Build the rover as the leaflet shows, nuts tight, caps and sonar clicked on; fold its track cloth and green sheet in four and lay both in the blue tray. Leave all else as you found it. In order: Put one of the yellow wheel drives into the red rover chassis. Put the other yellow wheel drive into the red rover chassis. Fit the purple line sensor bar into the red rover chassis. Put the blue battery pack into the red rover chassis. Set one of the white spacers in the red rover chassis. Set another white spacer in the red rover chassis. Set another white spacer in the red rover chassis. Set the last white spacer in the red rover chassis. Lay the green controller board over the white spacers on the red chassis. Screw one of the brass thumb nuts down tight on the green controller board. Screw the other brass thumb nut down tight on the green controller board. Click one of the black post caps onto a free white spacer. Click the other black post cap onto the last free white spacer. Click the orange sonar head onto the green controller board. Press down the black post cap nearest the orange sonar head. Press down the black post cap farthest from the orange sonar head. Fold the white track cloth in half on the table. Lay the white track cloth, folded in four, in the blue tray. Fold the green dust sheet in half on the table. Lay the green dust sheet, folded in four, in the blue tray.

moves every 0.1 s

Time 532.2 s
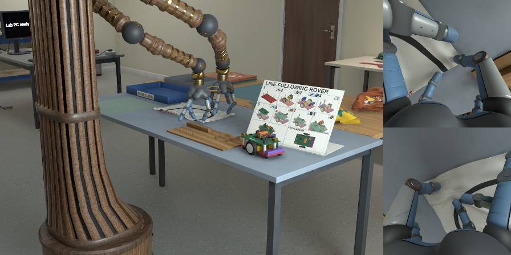C515 R541663930500600500406500533050t500465679i649501655m500535679r354500658e515536846 L507663896500600500574500433050t500535679i649501654m500465679r354500658e426545848

R499507500i498499502 L499507500500499500500i497499503
L499504500
R498501499 L498502501500500500500
Lt500501500i503500497
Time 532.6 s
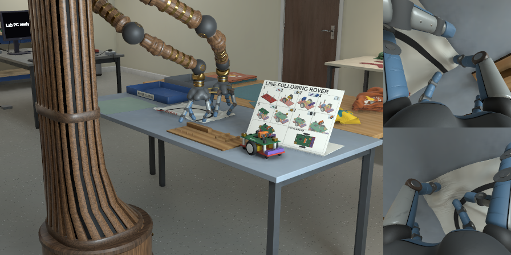C515 R541664930500600500405500532049t500466678i644500659m500535679r354500658e514537847 L507664896500600500574500433049t500534679i644500660m500465679r354500658e426545850

Li503500497
Lm500501500
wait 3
Rt500498501 Lt500501501
Li503500498
Rt500504500m500495500 Lt500496500m500505500
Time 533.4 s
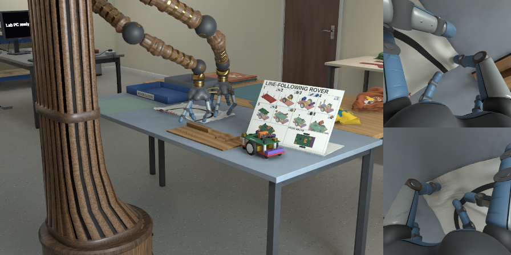C515 R541664930500600500405500532049t500466678i644500659m500535679r354500658e514537847 L507664896500600500574500433048t500534679i644500659m500466679r354500658e426545850

hold
Rt500504500m500495500 Lt500496500m500505500
R497501500t500504501m500495500 Lt500496500m500504500
Rm500495500e498500504 L497501500t500497501m500504501
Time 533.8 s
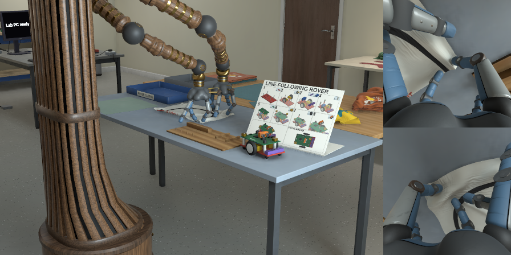C515 R541664930500600500405500533037t500472678i644500659m500529679r354500658e514537847 L507665896500600500574500433036t500528678i646500657m500472678r354500658e426545850

Rt500504500m500495500 Lt500497501m500504501
Rt500504500m500495500 Lt500497500m500505500
Rt500504500m500495500 Lt500496500m500505500
Rt500503501m500495500 Lt500496500m500505500
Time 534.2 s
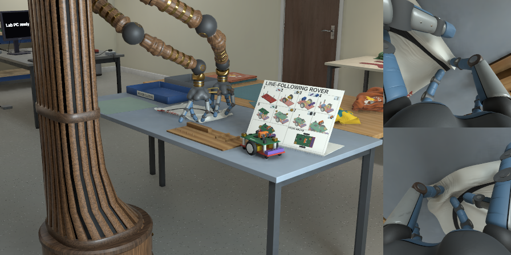C515 R541664930500600500405500532026t500478678i644500659m500523679r354500658e514537847 L507664896500600500574500433026t500523678i646500657m501478679r354500658e426545849

Rt500503501m500495500 Lt500496501m499505500
Rt500504501m500495500 Lt500496501m499505500
Rt500504500m499495500 Lt500496500m499505500
Rt500504500m499494500 Lt500495500m499506500
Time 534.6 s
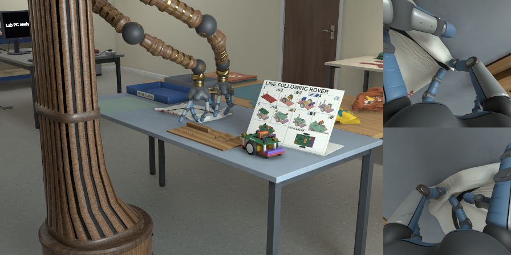C515 R541664930500600500405500532015t500483678i644500659m501518679r354500658e514537847 L507664896500600500574500433016t500518679i646500657m501482679r354500658e426545849

Rt500504500m499494499 Lt500495500m499506500
Rt500504501m499494500 Lt500495500m499506499
Rt500504501m499495500 Lt500495500m499506499
Rt500504501m499494500 Lt500500499m499506499
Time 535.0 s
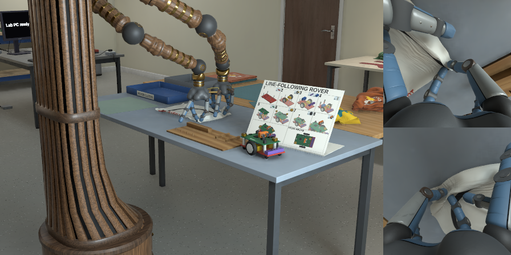C515 R541664930500600500405500532004t500489679i644500659m501513680r354500658e514537847 L507664895501600500574500433005t500513679i646500657m500488679r354500658e426545849

Rt500505500m499493499 Lm500505500
Rt500506499m499497499 Lm500506501
Rt500507496i501500499m500489494r501500501 Lt500494498i499500501m500507496r501500501
Rt500516490i498500502m500475485r506500505 Lt500484492i494500505m500519486r506500505
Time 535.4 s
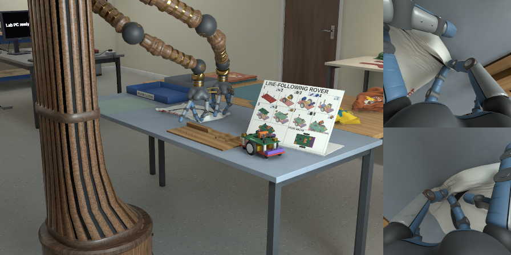C515 R541664930500600500405500532001t500491680i644500659m500511680r355500658e514537847 L507664896500600500574500433002t500515679i645500658m500493679r355500658e426545849

Rt500524483i494500505m500464474r507500506 Lt500475485i492500506m500530475r507500506
Rt500526482i491500507m500462472r508500506 Lt500475484i492500506m500533474r508500506
Ri491500507r508500506 Li492500506r508500506
Ri492500506r508500506 Li492500505r508500506
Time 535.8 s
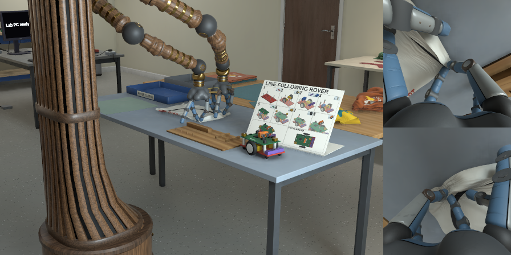C515 R541664930500600500405500532000t500491679i635500667m500511680r364500666e514537847 L508664896500600500574500433000t500512678i635500666m500493678r364500666e426545849

Ri492500505r508500505 Li492500505r508500505
Ri494500504r508500505 Li492500505r508500505
Ri495500503r508500505 Li493500504r508500505
Ri494500503r508500505 Li493500504r508500505
